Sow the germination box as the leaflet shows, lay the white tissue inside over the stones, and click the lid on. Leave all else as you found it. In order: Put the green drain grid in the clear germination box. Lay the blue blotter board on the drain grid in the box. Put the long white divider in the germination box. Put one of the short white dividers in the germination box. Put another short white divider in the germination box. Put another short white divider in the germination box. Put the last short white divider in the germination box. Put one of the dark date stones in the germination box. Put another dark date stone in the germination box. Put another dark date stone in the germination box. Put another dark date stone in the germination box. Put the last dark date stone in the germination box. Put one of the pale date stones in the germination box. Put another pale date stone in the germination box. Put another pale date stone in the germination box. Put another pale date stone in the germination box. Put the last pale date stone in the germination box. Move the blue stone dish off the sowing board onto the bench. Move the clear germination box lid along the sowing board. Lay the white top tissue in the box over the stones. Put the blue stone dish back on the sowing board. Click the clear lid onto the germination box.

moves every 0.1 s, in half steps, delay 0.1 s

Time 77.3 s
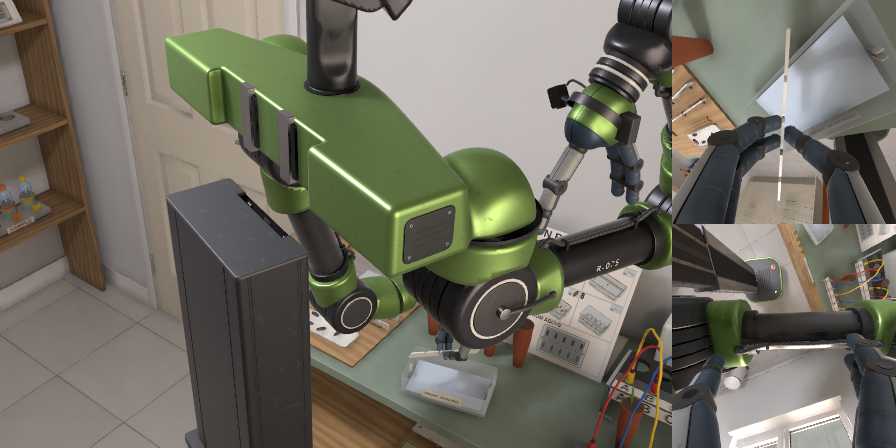C532 R582619453500600500584500554126t500425646i512574647m488574647e627641479 L567792580474595516519521404000t500507645i512490647m488491647e506725541

L501516488486586447500
L501518490492578452500
L501516490497566462500
L502510494498544476500
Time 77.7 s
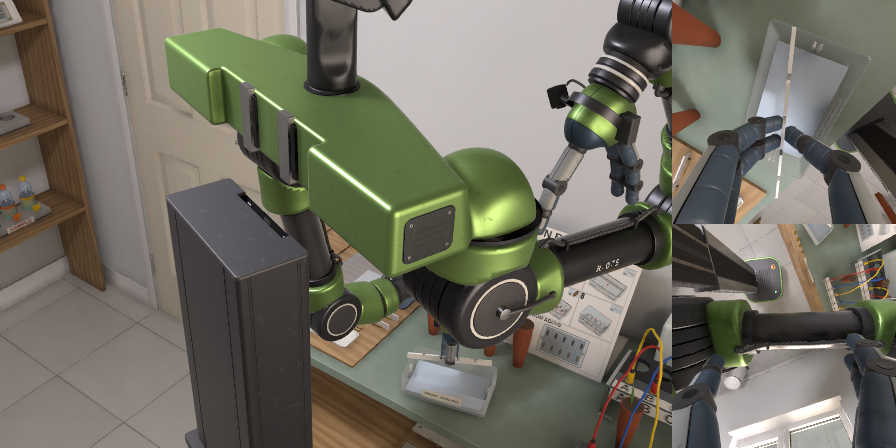C532 R581619453500600500584500554126t500425646i512574647m488574647e627641479 L569795579505599512481513403000t500507645i512491646m488491647e500727538

hold
hold
hold
hold
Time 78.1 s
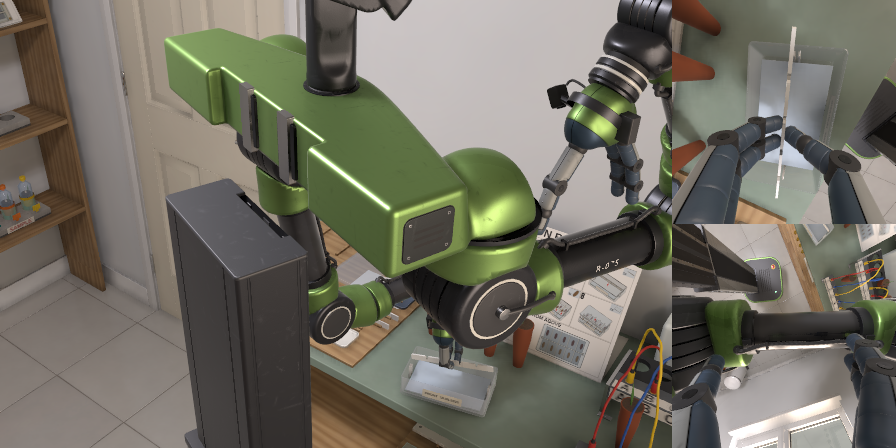C532 R582619453500600500584500554126t500425646i512574647m488574647e627641479 L569796578518598509464515408000t500508645i512491646m488491647e498727537

hold
L498508500493502511500
L500518502487502519500
L500526502485502517500
